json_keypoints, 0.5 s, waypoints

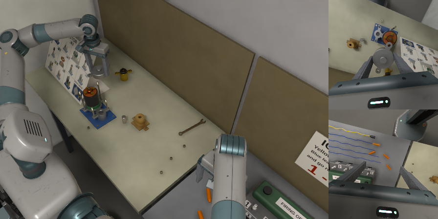R 423 -428 317, 0 0 -100, 0 100 0, 128. L 555 369 253, 1 0 -100, -40 92 0, 74. Base. Camera 11 -585 1202, 47 45 -76, 69 -72 1
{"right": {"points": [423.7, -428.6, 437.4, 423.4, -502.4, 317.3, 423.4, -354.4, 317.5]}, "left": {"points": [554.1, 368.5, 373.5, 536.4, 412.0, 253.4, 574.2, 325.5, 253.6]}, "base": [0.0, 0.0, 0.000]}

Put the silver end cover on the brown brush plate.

{"right": {"points": [423.4, -428.3, 437.2, 423.3, -502.2, 317.1, 423.3, -354.2, 317.3]}, "left": {"points": [486.9, 385.1, 319.6, 468.2, 422.9, 199.6, 505.3, 347.1, 199.7]}, "base": [0.0, 0.0, -0.001]}
